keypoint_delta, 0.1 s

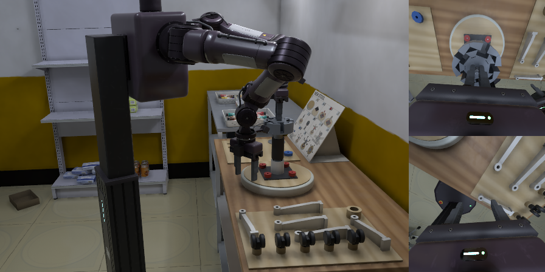R 127 534 1241, 1 100 0, 65 0 -76, 65. L 284 408 1511, 0 100 0, 2 0 -100, 9. Base. Camera 693, -1 30 95, 100 3 0

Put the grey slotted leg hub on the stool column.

R500500500 L501504499499500510500500492 B500500500
